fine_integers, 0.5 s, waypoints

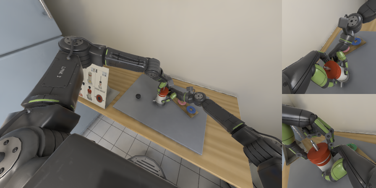R 531 57 76, -39 75 -53, 89 46 0, 53, tips 15 12 124, 23 80 126, 6 80 125, -10 43 56, -22 42 51. L 528 59 149, 0 1 -100, -85 52 0, 61, tips 16 -8 124, 24 -84 125, 6 -84 125, -9 -40 61, -21 -39 55. Base. Camera 96 31 586, 60 25 -76, 39 -92 0
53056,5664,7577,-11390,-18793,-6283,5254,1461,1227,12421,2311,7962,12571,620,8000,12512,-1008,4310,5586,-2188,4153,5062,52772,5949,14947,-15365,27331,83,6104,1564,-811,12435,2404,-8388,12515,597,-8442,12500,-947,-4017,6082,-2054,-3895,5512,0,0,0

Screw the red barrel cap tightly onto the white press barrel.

53047,5722,7547,-11397,-18791,-6261,3793,1739,3932,11920,2258,6589,12354,674,6810,12284,-1020,4335,5575,-2113,4075,5129,52948,5978,14930,-5755,30916,82,4606,1556,-2590,12263,2344,-7540,12455,603,-7489,12337,-944,-4113,5682,-2086,-3999,5245,-1,-6,4
